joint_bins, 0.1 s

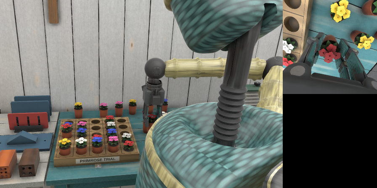R joints 115 64 72 124 101 88 -96, 593 -285 948, 0 0 -100, -43 -90 0, 38. Torso joints 545. Base. Camera -198 382 1475, 74 -56 -37, -59 -81 5

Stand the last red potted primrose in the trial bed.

130 120 130 121 132 129 128 82 128 128 128 128
